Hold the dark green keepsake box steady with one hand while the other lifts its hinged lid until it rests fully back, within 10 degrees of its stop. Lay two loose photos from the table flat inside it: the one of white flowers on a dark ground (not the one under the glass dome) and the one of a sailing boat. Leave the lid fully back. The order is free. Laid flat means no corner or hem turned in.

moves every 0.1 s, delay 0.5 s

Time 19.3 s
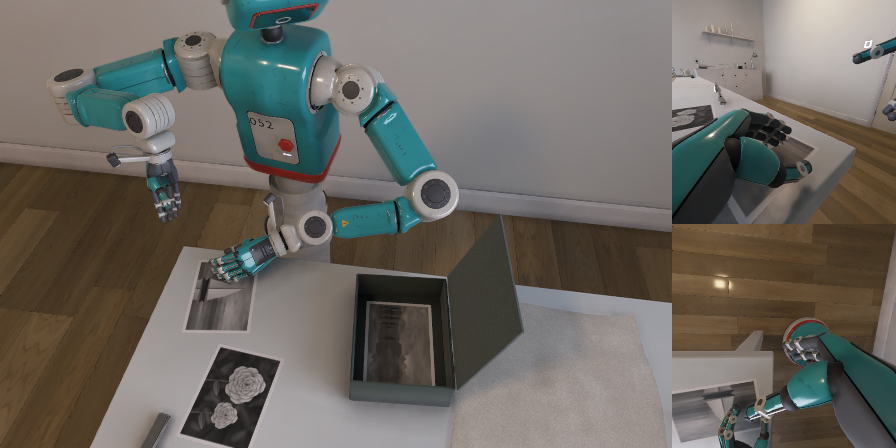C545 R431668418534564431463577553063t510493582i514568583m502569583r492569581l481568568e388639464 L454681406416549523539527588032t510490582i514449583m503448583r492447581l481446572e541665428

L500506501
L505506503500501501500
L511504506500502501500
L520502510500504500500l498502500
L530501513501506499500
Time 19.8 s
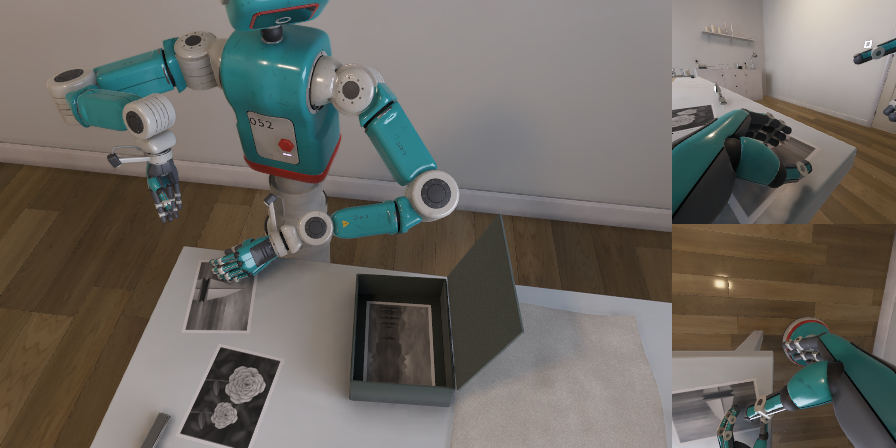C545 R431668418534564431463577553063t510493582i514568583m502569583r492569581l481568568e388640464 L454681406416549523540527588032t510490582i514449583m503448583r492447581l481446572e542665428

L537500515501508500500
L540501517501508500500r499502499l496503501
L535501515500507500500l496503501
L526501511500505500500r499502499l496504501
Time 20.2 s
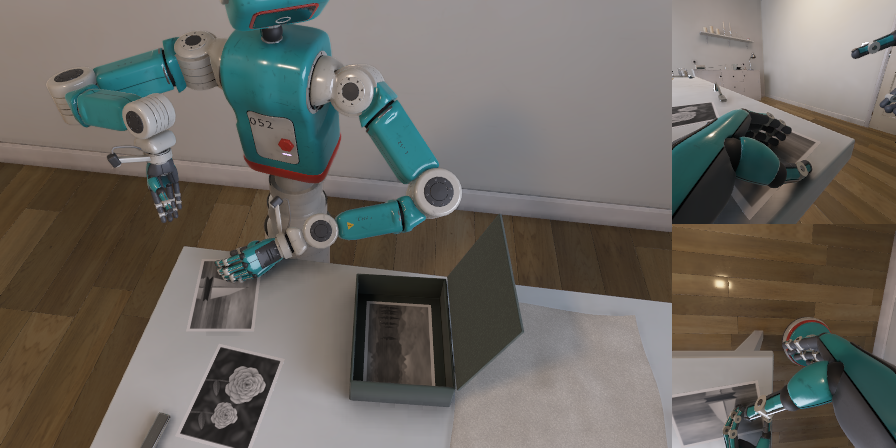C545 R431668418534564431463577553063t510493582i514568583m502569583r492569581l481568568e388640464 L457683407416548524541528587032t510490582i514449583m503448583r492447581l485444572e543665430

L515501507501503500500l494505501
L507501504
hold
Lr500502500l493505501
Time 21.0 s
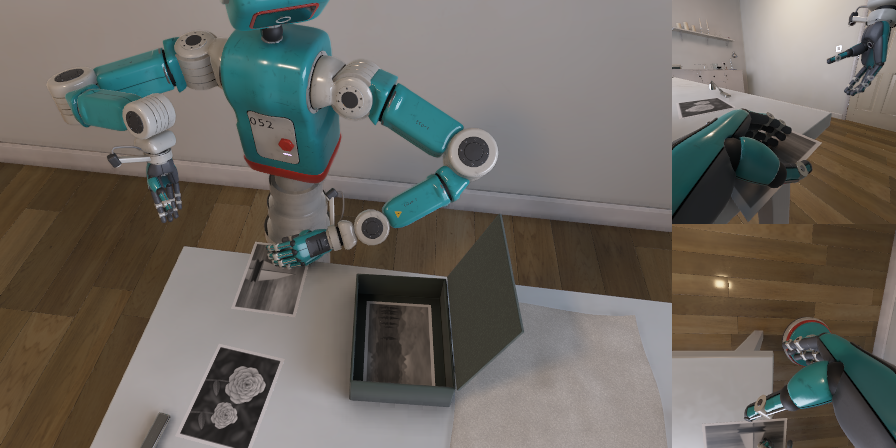C545 R431668418534564431463577553063t510493582i514568583m502569583r492569581l481568568e388640464 L477683415420548536553528580032t510490582i514449583m503448583r492448580l485445571e557651438

L502494503493495500500
L503495505486492500500r500499500
L504497506483491500500l503498500
L505498505482491501500l505496499
L505499505482490501500
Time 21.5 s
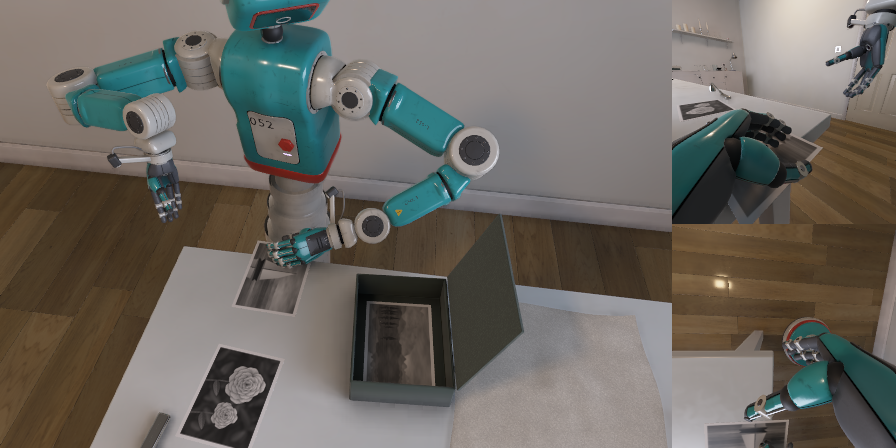C545 R431668418534564431463577553063t510493582i514568583m502569583r492569581l481568568e388640464 L477682415420549536553529580032t510490582i514449583m503448583r492449580l481449572e558650438

L505500505483489500500
L504501505484489500500l501499500
L503502505484489500500
L502502506484489499500
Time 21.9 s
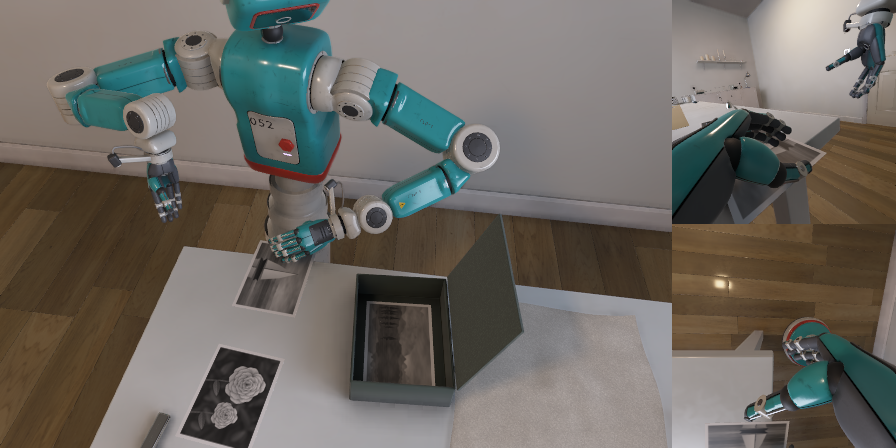C545 R431668418534564431463577553063t510493582i514568583m502569583r492569581l481568568e388640464 L478680416417554517545544578032t510490582i514449583m503448583r492448580l478449573e559654446

L502502506484488499500
L502503506484488499500
L502503506485488498500
L501503506485487497500
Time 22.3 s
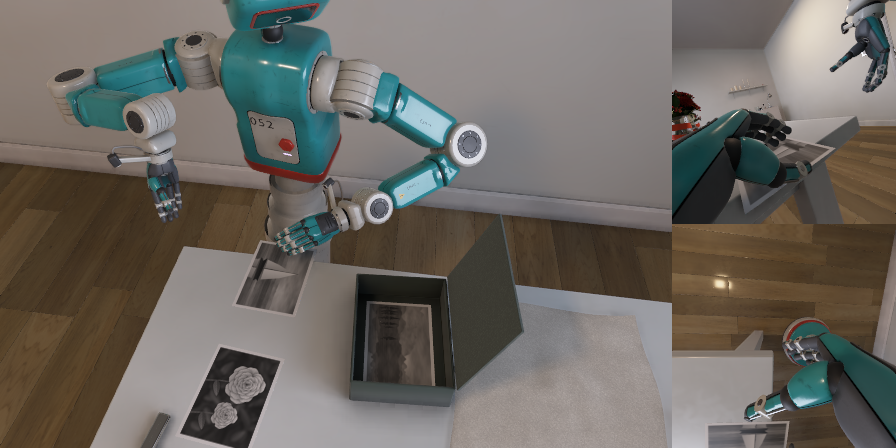C545 R431668418534564431463577553063t510493582i514568583m502569583r492569581l481568568e388640464 L480681417417554490533563570032t510490582i514449583m503448583r492448580l481446572e557662461

L501503506485487497500
L500504506485487497500
L500505506486487497500
L500505505486487496500
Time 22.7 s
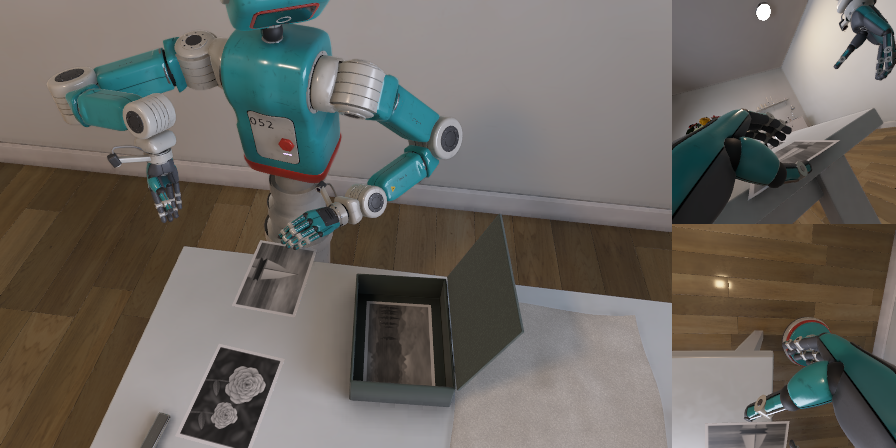C545 R431668418534564431463577553063t510493582i514568583m502569583r492569581l481568568e388640464 L481682419422551464523578559032t510490582i514449583m503448583r492448580l482446572e550669477

L500505504486488496500
L500506502488490497500
L500505501491493498500
L501503501495496499500
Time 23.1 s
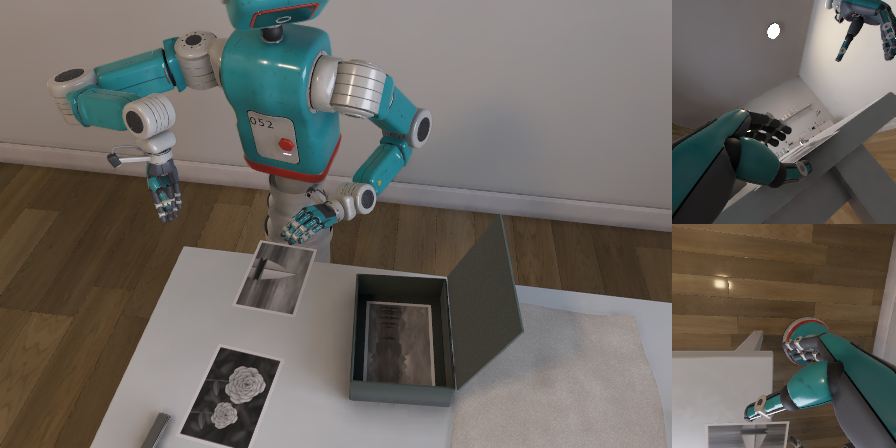C545 R431668418534564431463577553063t510493582i514568583m502569583r492569581l481568568e388640464 L481683420434543439517588544032t510490582i514449583m503448583r492448580l482446572e537672490

hold
hold
hold
hold
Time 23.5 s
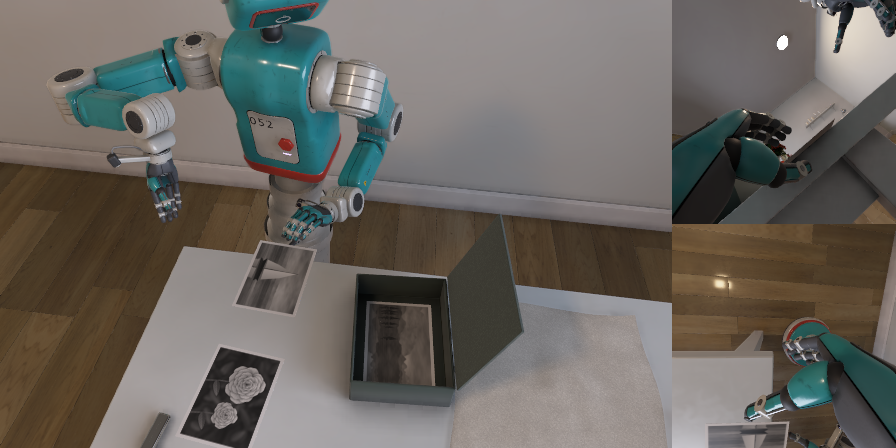C545 R431668418534564431463577553063t510493582i514568583m502569583r492569581l481568568e389640464 L481685421447533422515594530032t510490582i514449583m503448583r492448580l482446572e524673497

hold
L501500499
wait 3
L502498496499502500500e509504492
L503498490499503500500e515508485
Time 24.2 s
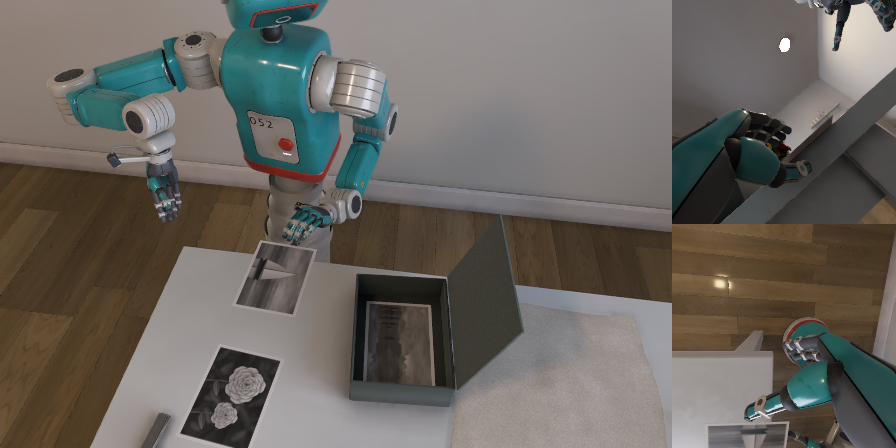C545 R431668418534564431463577553063t510493582i514568583m502569583r492569581l481568568e388640464 L481686421449532420515595528032t510490582i514449583m503448583r492448580l482446572e522674498

L503498487500504500500
L502497488500504500500
L502498493
L501499498
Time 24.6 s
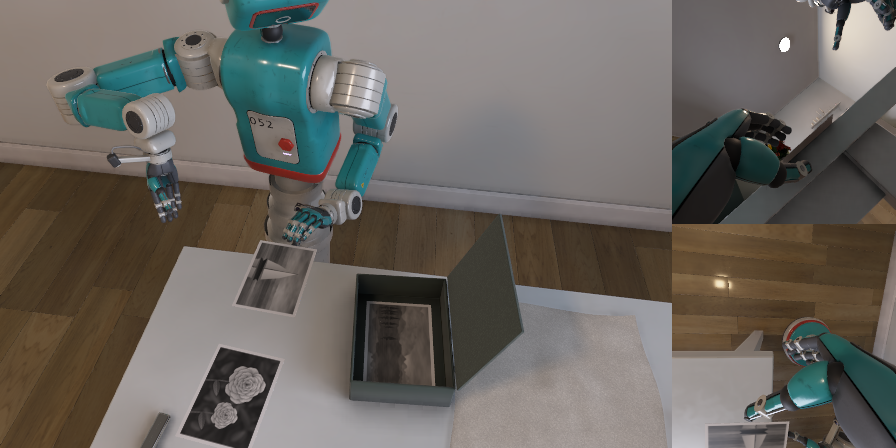C545 R431668418534564431463577553063t510493582i514568583m502569583r492569581l481568568e388640464 L481686420449531420515595528032t510490582i514449583m503448583r492448580l482446572e522674497

hold
Lt500494500i500505500m500506500r500505500l500505500
hold
Li500505500m500506500r500505500l500505500
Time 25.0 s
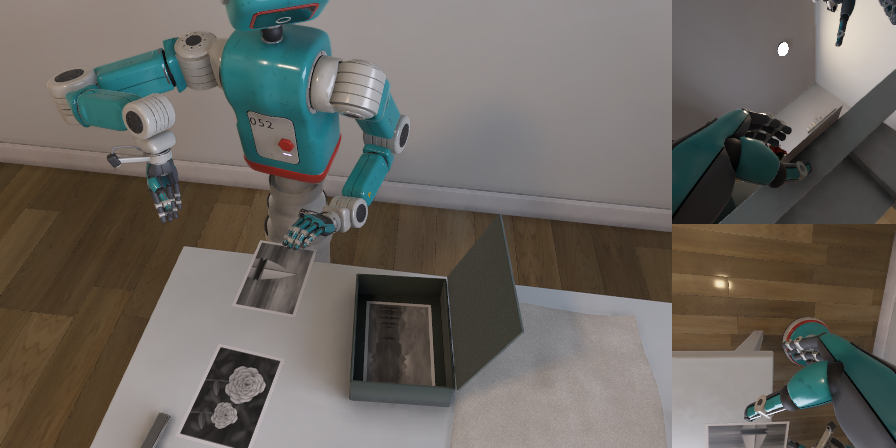C545 R431668418534564431463577553063t510493582i514568583m502569583r492569581l481568568e388640464 L482685415444531423517595526032t510490582i514449583m503448583r492448580l482446572e527677491

Lt500494500i500505500m500506500r500505500l500505500
Lt500494500i500505500m500506500r500505500l500505500
Li500505500m500506500r500506500l500505500
Lt500494500i500505500m500506500r500506500l500505500
Lt500494500i500505500m500506500r500506500l500505500
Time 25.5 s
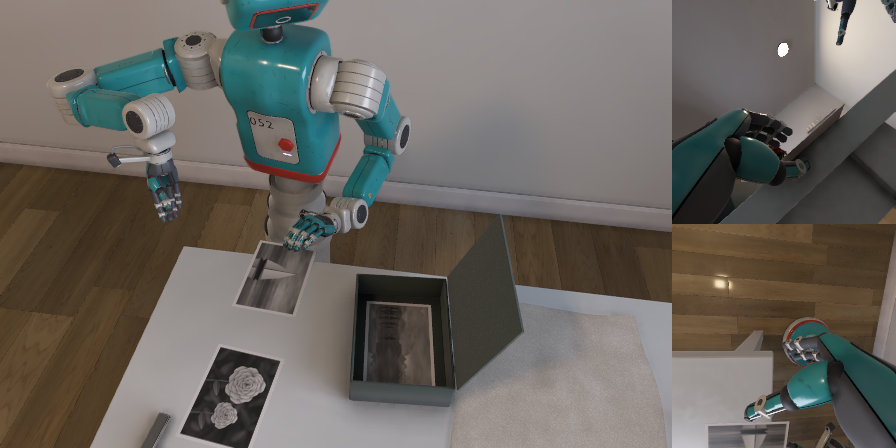C545 R431668418534564431463577553063t510493582i514568583m502569583r492569581l481568568e388640464 L482685415444531423517595526025t510486583i514452583m503452583r492451581l482450572e528677490

Lt500494500i500506500m500506500r500506500l500505500
Lt500493500i500506500m500506500r500506500l500505500
L501499500t499493499i500506499m500506499r500506500l500506500
L502494498t500493499i500506498m500507499r500506500l500506500
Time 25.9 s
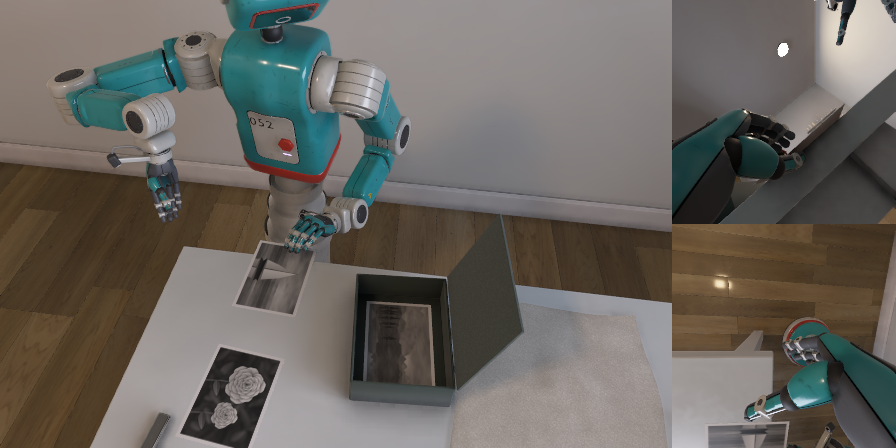C545 R431668418534564431463577553063t510493582i514568583m502569583r492569581l481568568e388640464 L482685415444531423517595526012t510480583i514458583m503459583r492457581l482456572e528677491

L504489495t500493498i500507497r500506499l500506500
L505484492t500490497i499504499m501503498l501505500
L506481489i499504499m501503497
L509478485
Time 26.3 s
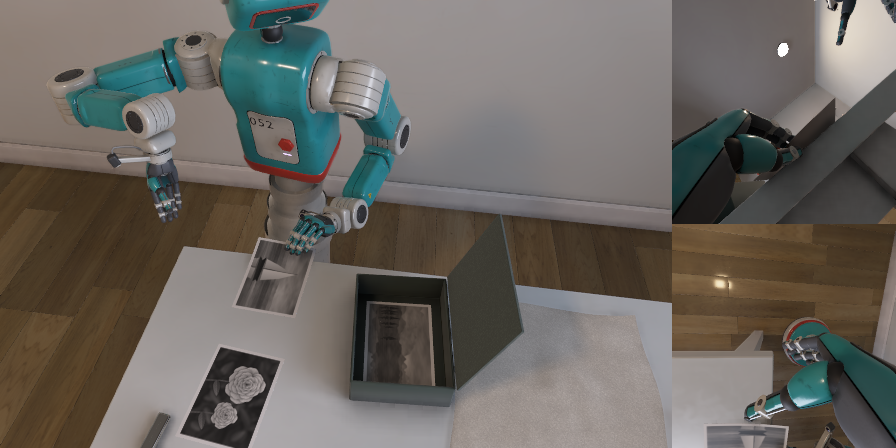C545 R431668418534564431463577553063t510493582i514568583m502569583r492569581l481568568e388640464 L482685415444531423517595526000t510474583i514464583m503465584r492464581l482462572e528677491

L511476481t500490497
L513473477
L516471474
L523471473498500500500
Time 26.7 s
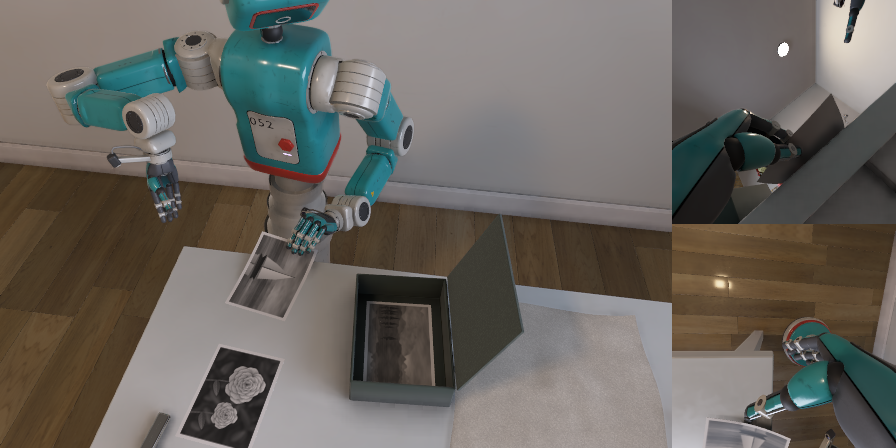C545 R431668418534564431463577553063t510493582i514568583m502569583r492569581l481568568e388640464 L483681413444531423517595526000t510474583i515465583m502468585r492471580l481468573e530677489

L530473474497500500500
L535476475496500500500
L538478476497499500500
L539480478499497501500
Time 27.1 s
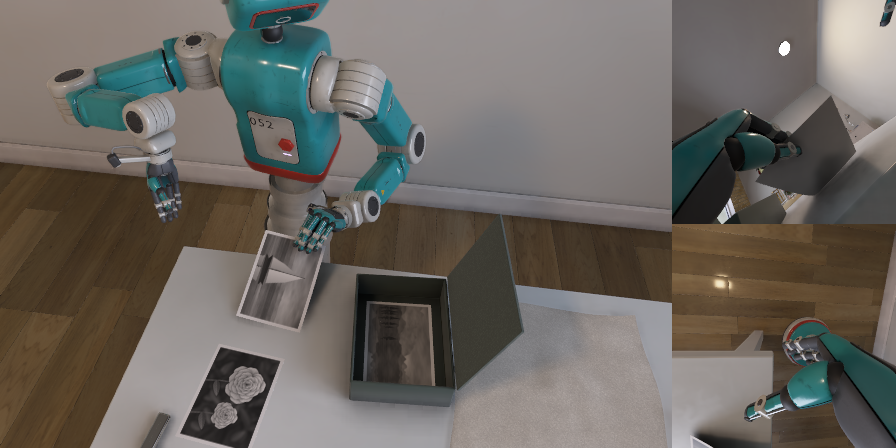C545 R431668418534564431463577553063t510493582i514568583m502569583r492569581l481568568e388640464 L488671405444531423517595526000t510473583i514465583m503467584r492472580l483470572e536678482

L540481479502495503500
L541483479505493504500
L541485480507492505500
L536490482507491505500
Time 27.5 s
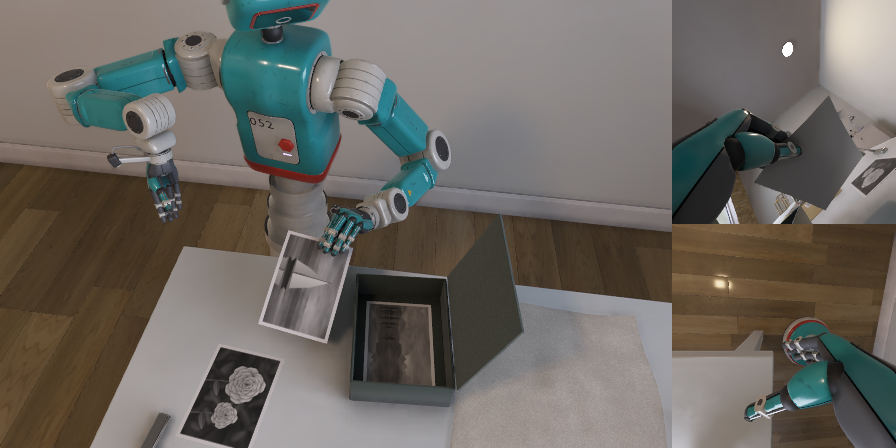C545 R431668418534564431463577553063t510493582i514568583m502569583r492569581l481568568e388640464 L499660393444529422517596523000t510473583i514465583m503467584r492472580l483470572e546675470

L528495486507492504500
L516498493
L505499498501498501500
L500500501
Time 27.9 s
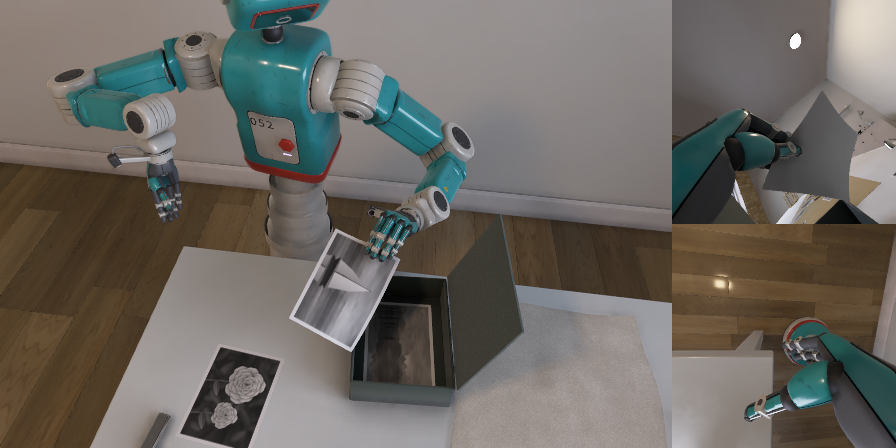C545 R431668418534564431463577553063t510493582i514568583m502569583r492569581l481568568e388640464 L516652383448529420513596527000t510473583i514465583m503467584r492472580l483470572e554667465

hold
hold
hold
hold
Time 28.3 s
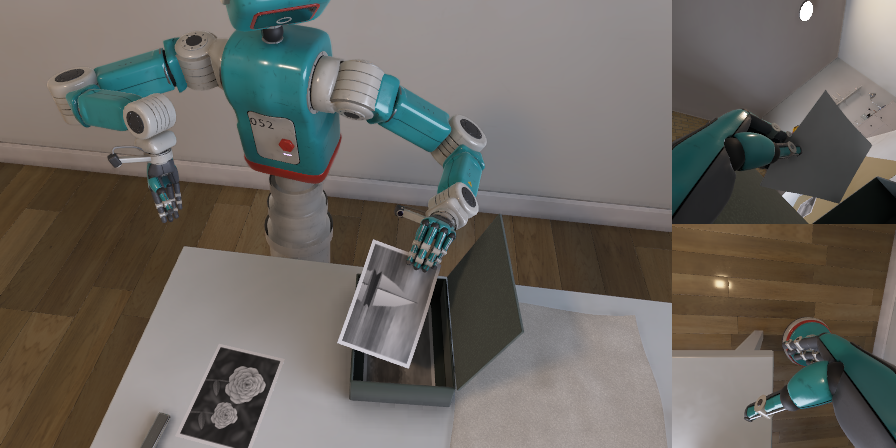C545 R431668418534564431463577553063t510493582i514568583m502569583r492569581l481568568e388640464 L529649377454534418504593536000t511473583i514465583m503467584r492472580l483470572e557662462

L498499502
hold
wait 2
L500501502499499496500
L499502502498497490500
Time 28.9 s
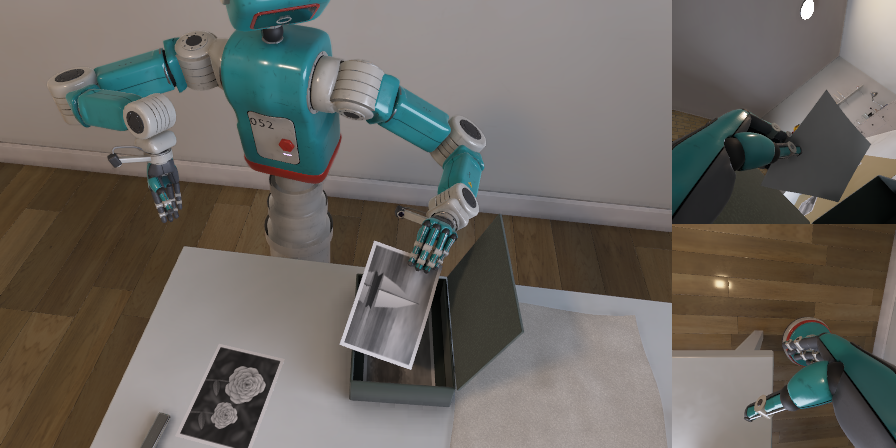C545 R431668418534564431463577553063t510493582i514568583m502569583r492569581l481568568e388640464 L529650377454534418504593536000t511473583i514465583m503467584r492472580l483470572e557663462

L499503502497495486500
L499505502496494484500
L499506503496494483500
L499507502496495484500
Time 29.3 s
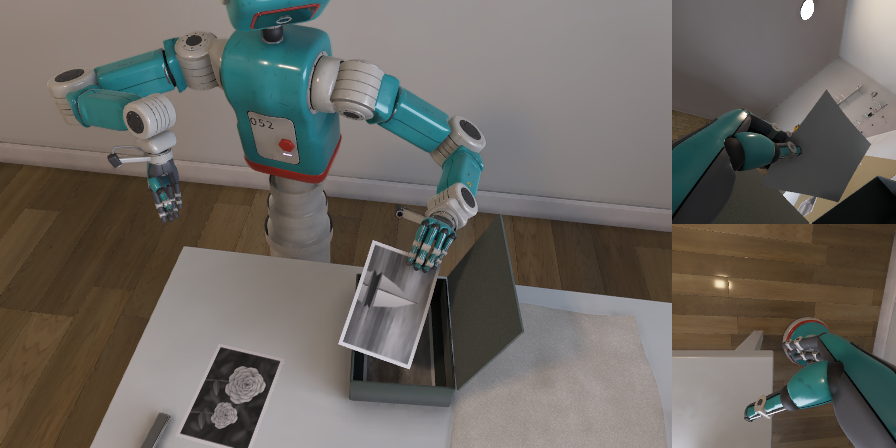C545 R431668418534564431463577553063t510493582i514568583m502569583r492569581l481568568e388640464 L528650377454534418504593536000t511473583i514465583m503467584r492472580l483470572e557663462

L499515500499497489500
L499525497502499495500
L499527496505500499500
L500524497507500500500t500491497l499498500
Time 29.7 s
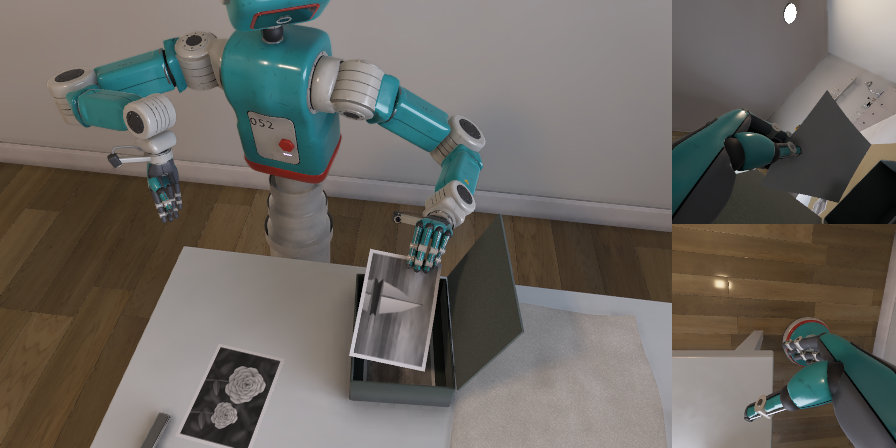C545 R431668418534564431463577553063t510493582i514568583m502569583r492569581l481568568e388640464 L528652377466537414518593533000t510473583i514465583m503467584r492472580l483470572e557663463

L500520501509499499500t500495498i500501499m500500499r499496501l499497501
L500517504511499499500t500504499i500495500m500493499r499489501l498490501
L499514506513497501500t500510499i500490500m500490500r500487501l499486500
L499512505515493502500t500504499i500496500m500496500r501494500l500493499
